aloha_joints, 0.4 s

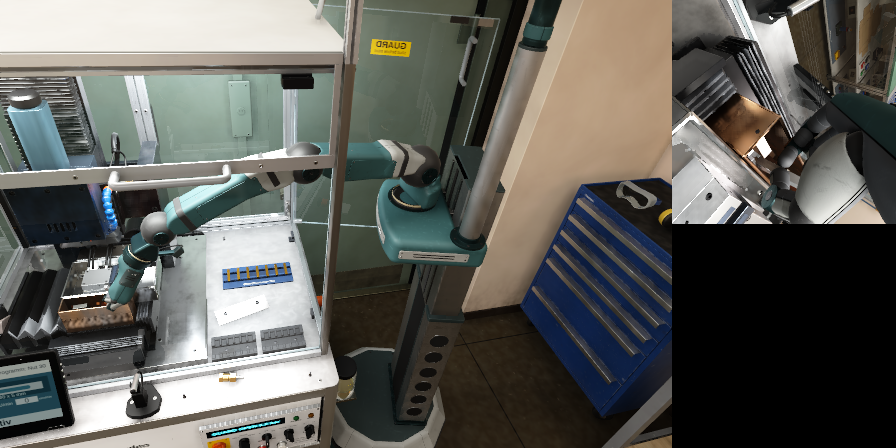R joints -24 73 41 25 -86, 817 302 1151, 69 -35 -63, 8 91 -41, 0, tips 18 36 106, 19 55 108, 6 45 62. Torso joints 901. Base. Camera 323 1013 1958, -4 -79 -62, -100 0 7
[-0.419, 1.268, 0.721, 0.435, -1.492, 0.00, 0.018, 0.036, 0.106, 0.019, 0.055, 0.108, 0.006, 0.045, 0.062, 0.901, 0.000, 0.000, 0.000]

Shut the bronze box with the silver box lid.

[-0.415, 1.006, 1.189, 0.233, -1.318, 0.27, 0.016, 0.018, 0.106, 0.016, 0.076, 0.107, 0.006, 0.044, 0.068, 0.901, 0.000, 0.000, 0.000]
